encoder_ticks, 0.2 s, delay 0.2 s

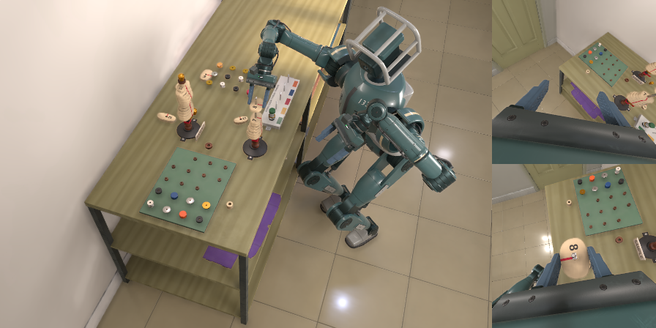R joints 110 53 -80 108 -78 77 14, 479 -150 274, 41 40 -82, 70 -71 0, 50. L joints 138 64 -87 114 -83 88 43, 433 258 397, 72 -13 -68, -17 -98 0, 91. Torso joints 245. Base. Camera 1108 1055 1585, -27 -56 -78, -90 44 0
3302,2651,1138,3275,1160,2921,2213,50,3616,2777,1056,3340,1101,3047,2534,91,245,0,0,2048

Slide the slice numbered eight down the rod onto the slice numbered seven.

3241,2681,1114,3332,1104,2860,2224,40,3616,2777,1056,3340,1101,3047,2534,91,245,0,0,2048
